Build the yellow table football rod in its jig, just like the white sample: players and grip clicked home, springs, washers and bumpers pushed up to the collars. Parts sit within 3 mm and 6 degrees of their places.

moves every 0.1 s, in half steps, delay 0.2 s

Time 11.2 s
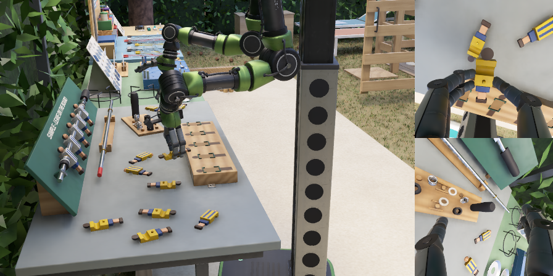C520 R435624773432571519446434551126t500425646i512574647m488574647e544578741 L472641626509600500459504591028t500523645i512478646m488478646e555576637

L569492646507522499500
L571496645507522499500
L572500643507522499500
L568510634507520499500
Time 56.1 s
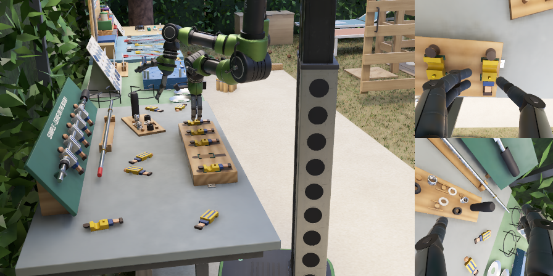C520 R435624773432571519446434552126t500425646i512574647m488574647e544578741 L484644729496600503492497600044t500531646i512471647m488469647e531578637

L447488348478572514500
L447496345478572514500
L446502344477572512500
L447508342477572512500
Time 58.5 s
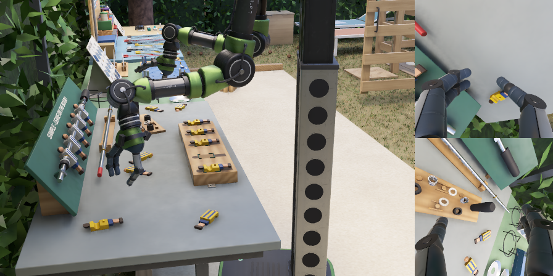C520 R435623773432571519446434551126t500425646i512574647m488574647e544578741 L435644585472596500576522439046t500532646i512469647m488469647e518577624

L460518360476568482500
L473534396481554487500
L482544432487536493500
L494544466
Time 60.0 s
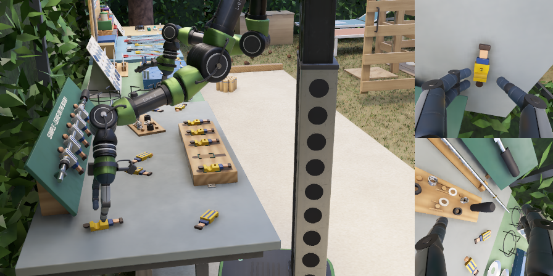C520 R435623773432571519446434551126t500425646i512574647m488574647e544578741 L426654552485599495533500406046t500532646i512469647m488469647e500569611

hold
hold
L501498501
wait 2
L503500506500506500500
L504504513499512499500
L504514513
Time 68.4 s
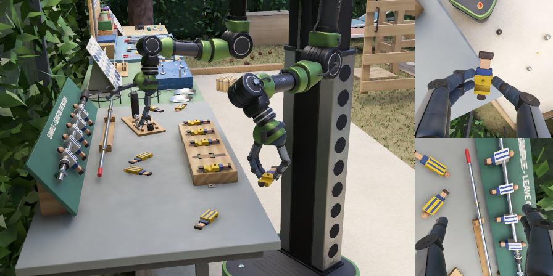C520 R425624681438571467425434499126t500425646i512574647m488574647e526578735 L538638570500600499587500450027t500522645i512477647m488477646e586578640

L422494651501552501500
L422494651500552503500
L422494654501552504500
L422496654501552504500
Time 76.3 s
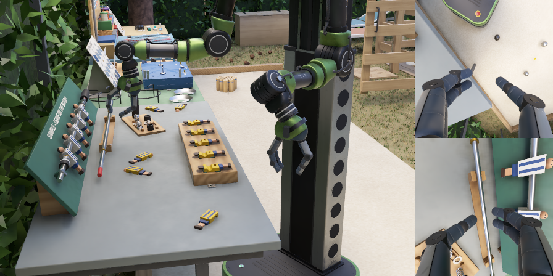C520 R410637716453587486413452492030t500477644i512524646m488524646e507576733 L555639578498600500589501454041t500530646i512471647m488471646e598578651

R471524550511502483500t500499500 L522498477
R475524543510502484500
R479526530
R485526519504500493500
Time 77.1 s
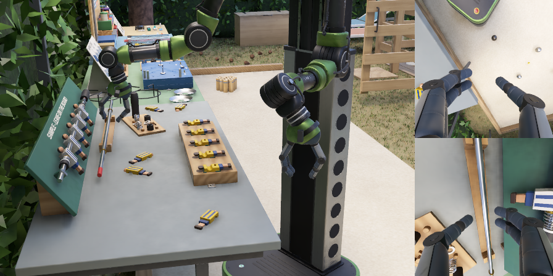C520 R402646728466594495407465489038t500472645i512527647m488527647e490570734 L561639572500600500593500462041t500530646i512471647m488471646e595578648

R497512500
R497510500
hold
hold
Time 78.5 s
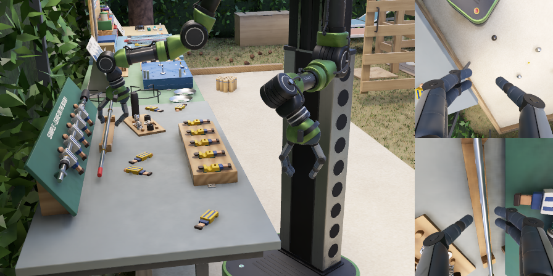C520 R400649728466594496407466488038t500472645i512527647m488527647e486569734 L561639572500600500593500462041t500530646i512471647m488471646e595578648

R484540499
R484542499
R487536499
R493528499
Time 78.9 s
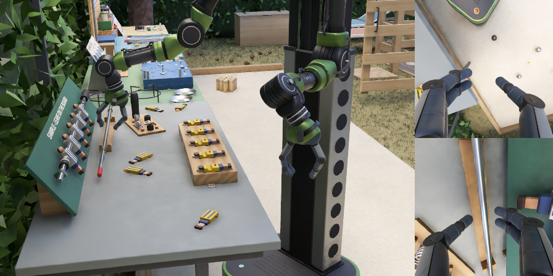C520 R398654727466594496407466488038t500472645i512527647m488527647e483567733 L561639572500600500593500462041t500530646i512471647m488471646e595578648

R496516499
R497508500
hold
hold
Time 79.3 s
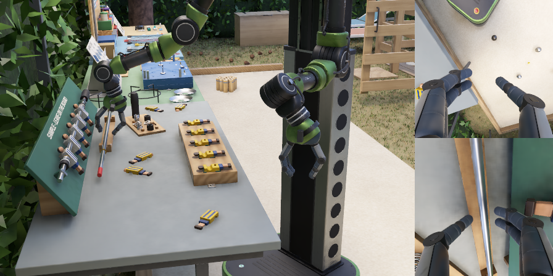C520 R397658727466594496407466488038t500472645i512526646m488527647e478564733 L561639572500600500593500462041t500530646i512471647m488471646e595578648

L500500500
Ri500503500
Ri500503501
hold
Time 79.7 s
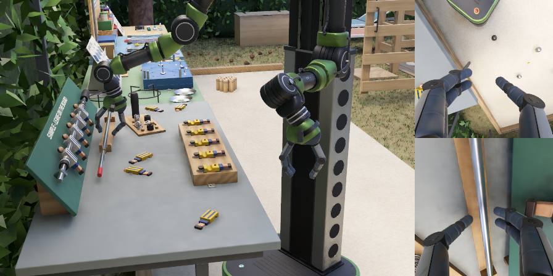C520 R397659727465594496407465488037t500472645i512525646m488527647e478564733 L561639571500600500593500462041t500530646i512471647m488471646e595578648

Ri500504501
hold
Ri500504500
R499498501500500497500
Rt500504500i500497500m500496500
Rt500505500i500495500m500495500
Rt500505500i500495500m500495500
Rt500505500i500495500m500495500
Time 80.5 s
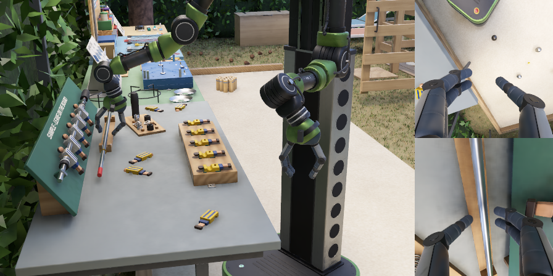C520 R397659727466594496407465488036t500473645i512525647m488526647e477563733 L561639571500600500593500462041t500530646i512471647m488471646e595578648

Rt500505500i500495500m500495500
Rt500505500i500495500m500495500
Rt500505500i500495500m500495500
Rt500505500i500495500m500495500
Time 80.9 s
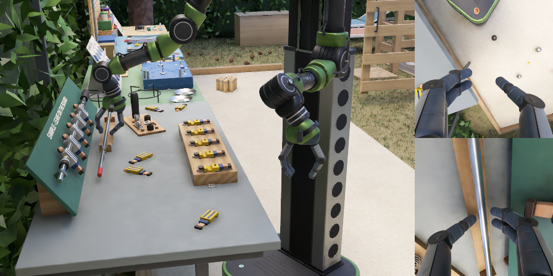C520 R396659727467594496407466488023t500479645i512519647m488520647e476563733 L561639571500600500593500462041t500530646i512471647m488471646e595578648

Rt500505500i500495500m500495500
Rt500499500i500495500m500495500
Rt500499500i500499500m500495500
Rt500507497i500496498m500496498
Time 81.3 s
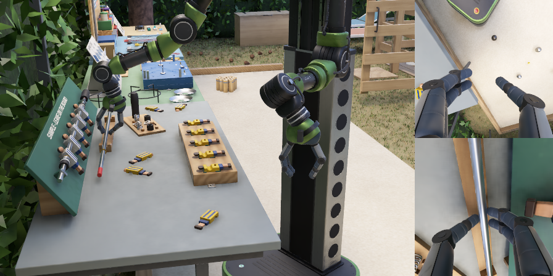C520 R396659727467594496407466488013t500484646i512514647m488514647e476563733 L561639571500600500593500462041t500530646i512471647m488471646e595578648

Rt500519492i500488495m500490495
Rt500528486i500480491m500482491
R501494501t500528484i500478489m500479490
R501474501t500527485
R501450501
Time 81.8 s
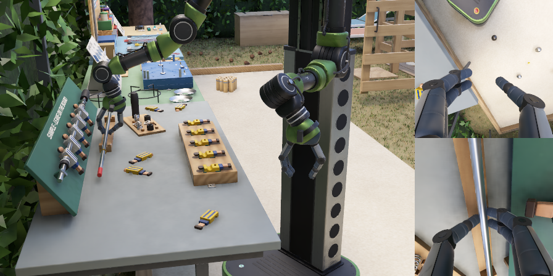C520 R396659727467594496407466488010t500486645i512512647m488512646e476563733 L561639571500600500593500462041t500530646i512471647m488471646e595578648

R503438500
R506438500
R504454499
hold
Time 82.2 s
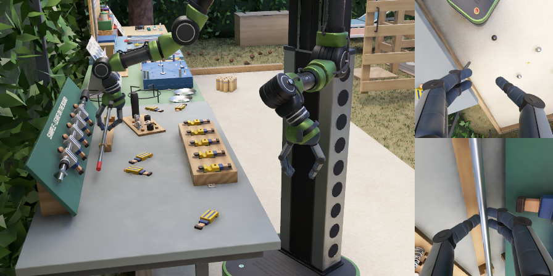C520 R396654727467594496406466488008t500487644i512512646m488512646e479565733 L561639572500600500593500462041t500530646i512471647m488471646e595578648

hold
hold
R501494501
hold
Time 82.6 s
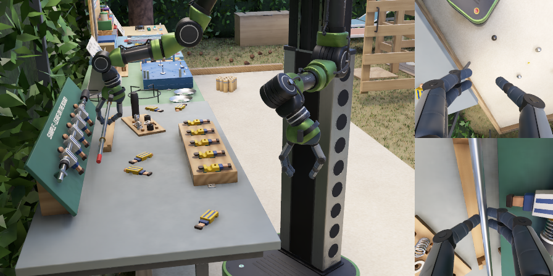C520 R396649727467594496407466488008t500487644i512512646m488512646e481566733 L561639572500600500593500462041t500530646i512471647m488471646e595578648

hold
hold
R515482490499496504500
R529466478497490509500
R556440460496482518500
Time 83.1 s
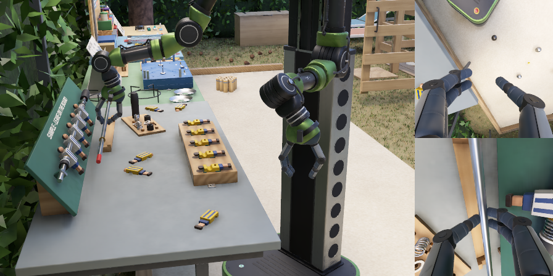C520 R396649727467594496407466488008t500487644i512512646m488512646e481566733 L561639572500600500593500462041t500530646i512471647m488471646e595578648

R579416445495474526500
R600394432493466533500
R614378424490462535500t500526486i500477488m500478489
R621370419486458537500
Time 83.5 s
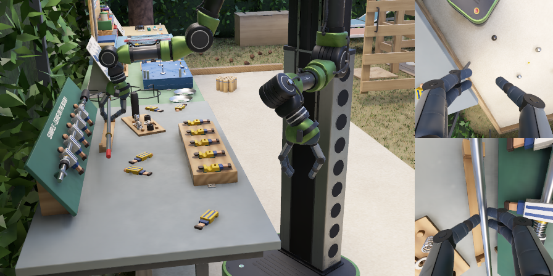C520 R401644724462592492409461484008t500487644i512512646m488512646e494572733 L560639572500600500593500462041t500530646i512471647m488471646e595578648

R622370418485454536500
R618374417483450534500
R614382418482444530500
R602398421482440527500
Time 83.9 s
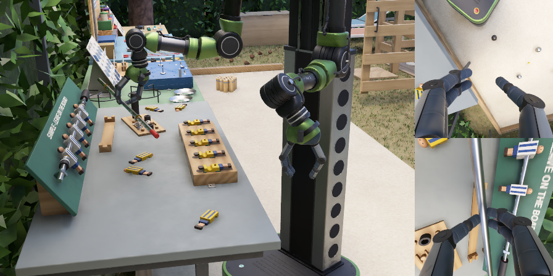C520 R420623710447582476425442467008t500487644i512512646m488512646e520578735 L561639571500600500593500462041t500530646i512471647m488471646e595578648

R591416424482436521500
R577436430483436517500
R567454434483434514500
R559468440485434510500
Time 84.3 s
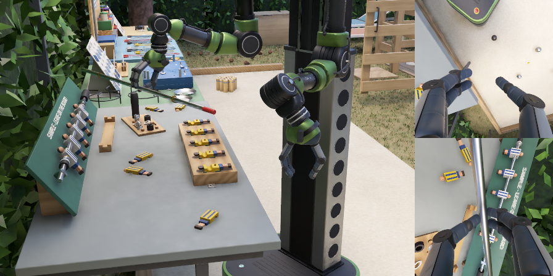C520 R437606696447570452448429453008t500487644i512512646m488512646e537578739 L561639571500600500593500462041t500530646i512471647m488471646e595578648

R553480443485432507500
R550486446485432507500
R549492447486432506500
R548496449484434504500
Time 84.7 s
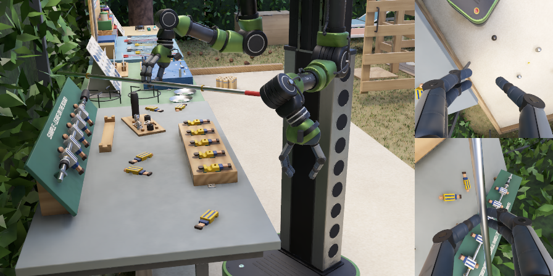C520 R447600686464563431471422445008t500487644i512512646m488512646e540578740 L561639571500600500593500462041t500530646i512471647m488471646e595578648

R548498449486434503500
R546502450487434502500
R545506454489432500500
R545510457490432499500
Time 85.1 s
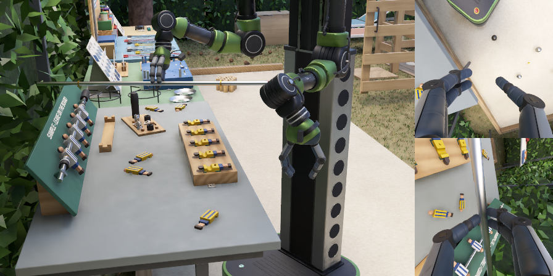C520 R455600676491556418493417445008t500487644i512512646m488512646e538578739 L561639571500600500593500462041t500530646i512471647m488471646e595578648

R545512460490432499500
R545518466493432499500
R546522470496432501500t500525487
R546532478500432503500
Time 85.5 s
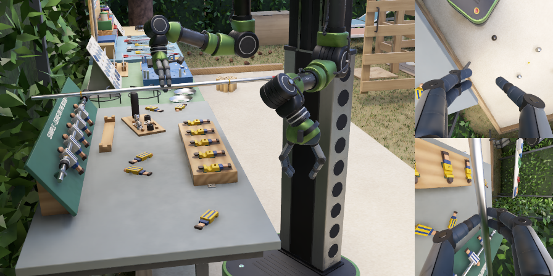C520 R463601669522551417513414451008t500487644i512512646m488512646e531578737 L561639571500600500593500462041t500530646i512471647m488471646e595578648

R549540487506434506500
R547548498511434508500
R545556508517436514500
R541556518517438520500
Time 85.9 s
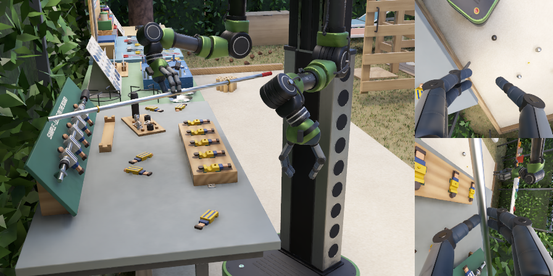C520 R471606665551551430531414460008t500487644i512512646m488512646e524578734 L561639571500600500593500462041t500530646i512471647m488471646e595578648

R538556526519440524500
R536552532517442528500
R532550536516442532500
R530548541515444537500
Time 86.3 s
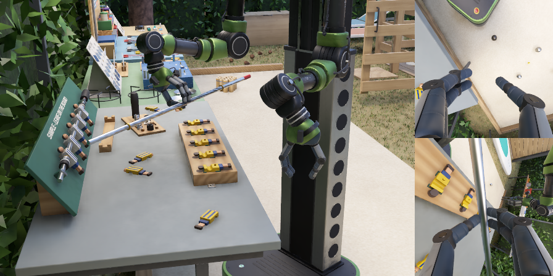C520 R477614667565559453548420465008t500486644i512512646m488512646e522578732 L561639571500600500593500462041t500530646i512471647m488471646e595578648

R529546542512444537500
R527546544509444540500
R526550545506444540500
R525556546503444540500
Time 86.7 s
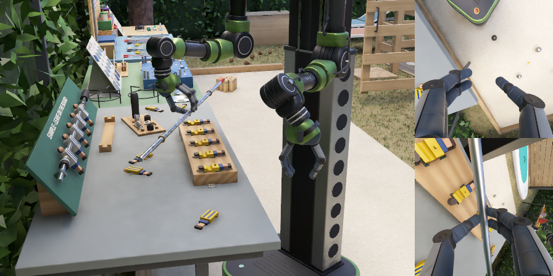C520 R482624674563576482573435480008t500486644i512512646m488512646e527578735 L561639571500600500593500462041t500530646i512471647m488471646e595578648

R523566545500448537500
R519572535499460530500
R512574523499476518500
R506562511
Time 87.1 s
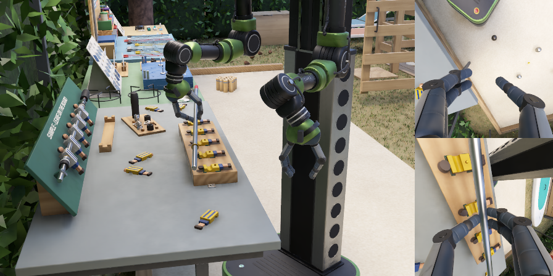C520 R486634681548588502588452503008t500487644i512512646m488512646e535578743 L561639571500600500593500462041t500530646i512471647m488471646e595578648

R501546504499496504500
R501526501
R501512501
hold
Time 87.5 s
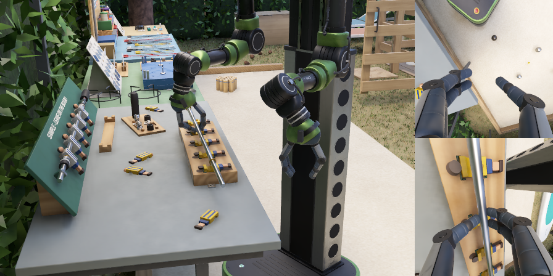C520 R487644684541591506590459513008t500486644i512511646m488512646e537577746 L561639571500600500593500462041t500530646i512471647m488471646e595578648

R503498503
hold
hold
hold
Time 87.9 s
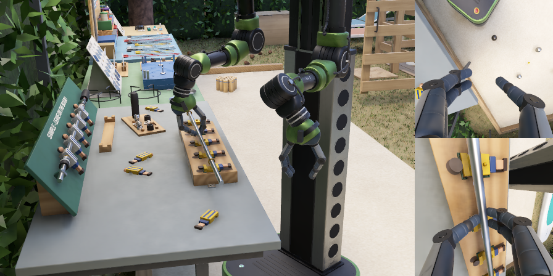C520 R487647684540591506591460513008t500486644i512511646m488512646e538577747 L561639571500600500593500462041t500530646i512471647m488471646e595578648

R501506501499502499500
R501514501496504499500m500477488
R501520501
R501518501
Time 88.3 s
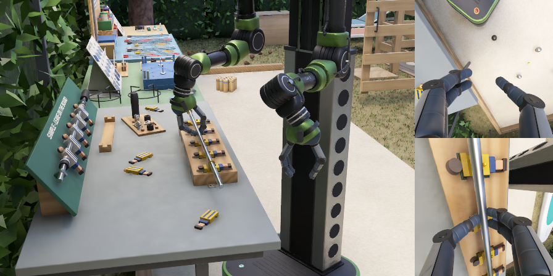C520 R487647684540591506591460513008t500486644i512511646m488512646e538577747 L561639571500600500593500462041t500530646i512471647m488471646e595578648

R501514501
R501510501
R501508501
hold
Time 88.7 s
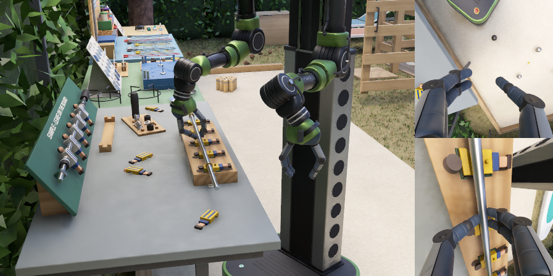C520 R487650684541591504590459512008t500486644i512512646m488512646e538577747 L561639571500600500593500462041t500530646i512471647m488471646e595578648

hold
R501502501t500519491i500483492m500483491
R501500501t500507498i500494498m500494498
Rt500499500i500501500m500501500
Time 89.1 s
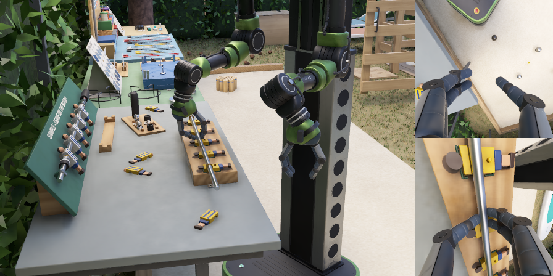C520 R487651684541591504590459512008t500486644i512512646m488512646e538577747 L561639571500600500593500462041t500530646i512471647m488471646e595578648

Rt500498500i500502500m500502500
Rt500498499i500504500m500504500
hold
hold
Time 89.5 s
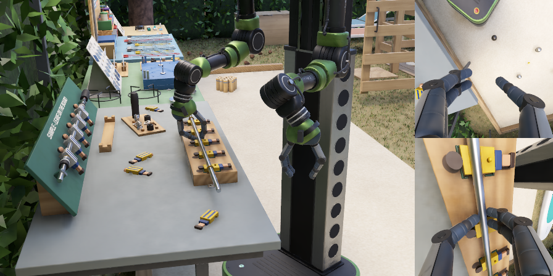C520 R487652684541591504590459512012t500484645i512513646m488513646e538577747 L561639571500600500593500462041t500530646i512471647m488471646e595578648

Rt500499500i500503500m500503500
Rt500499501
Rt500499501m500502501
Rt500499501
hold
Rt500499500
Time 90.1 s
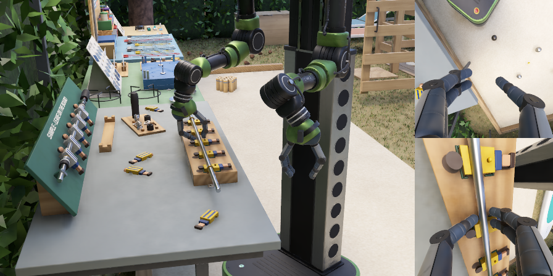C520 R487652684541591504591459512020t500481645i512518646m488519647e538577747 L561639571500600500593500462041t500530646i512471647m488471646e595578648

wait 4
R500500503
Rt500499500
hold
hold
R493482501 L510498490500494500500
R482464499501502501500 L522498474500488500500
R450448491503514506500 L539498449499476499500
R416444480506530511500t500496500i500505500m500504500 L556500426499464499500
R382460469512552520500t500488500i500513500m500512500 L571500407499456499500
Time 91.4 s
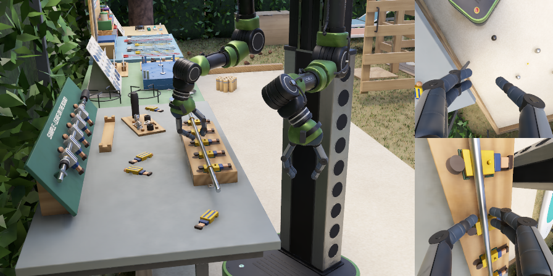C520 R486649684540591504591460511021t500480645i512518646m488519647e538577746 L563639569500600500594500466041t500530646i512471647m488471646e595578647

R360482461514568525500m500512500 L579498396500450500500
R345500455517580534500 L581498397500452500500
R342510452516584538500 L575496406499456499500
R345516455516582544500 L563496424499464499500
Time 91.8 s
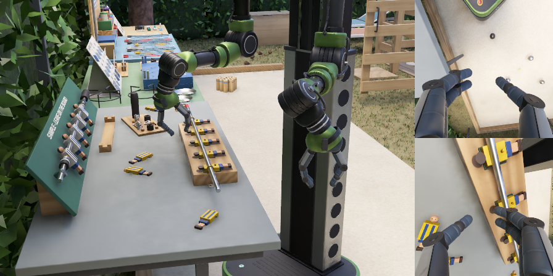C520 R467643679532595499594469484042t500470645i512529646m488529647e530578738 L573639555500600500599500489041t500530646i512471647m488471646e591578637

R358524459515574545500 L552496441499470499500
R392536470510556538500 L538496459499478499500
R429546481507538527500 L527498473499486499500
R463546492 L514498486
